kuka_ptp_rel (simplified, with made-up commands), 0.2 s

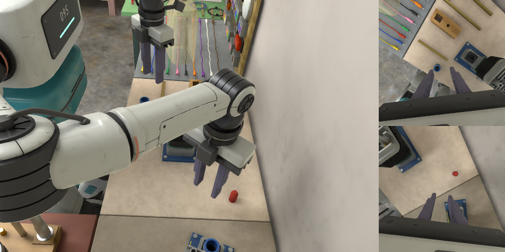R joints 110 47 -112 93 -76 83 -10, 493 -267 113, -1 0 -100, 79 -61 -1, 37. L joints 102 35 -91 125 -79 89 -46, 334 103 136, 1 -1 -100, 70 -72 1, 50. Torso joints 279. Base. Camera 417 -621 644, 4 71 -70, 100 2 8

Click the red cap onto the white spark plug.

R: PTP_REL {A1 -4.73, A2 -7.47, A3 1.18, A4 -11.23, A5 0.41, A6 -1.46, A7 -7.19}
L: PTP_REL {A1 -0.10, A2 4.03, A3 1.66, A4 5.62, A5 0.88, A6 0.94, A7 -8.63}
